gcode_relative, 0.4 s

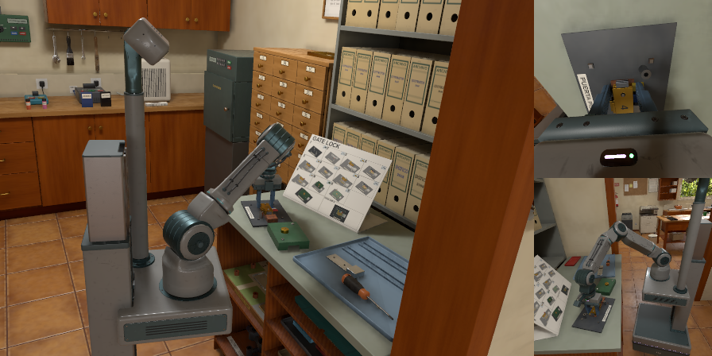R 402 471 30, 0 0 -100, 100 1 0, 42. Base. Camera -33 -1119 750, 25 91 -35, 97 -24 7

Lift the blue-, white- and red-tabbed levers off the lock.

G91 G1 X0.2 Y0.2 Z0.2 A0.0 B0.0 C0.0 S25.0
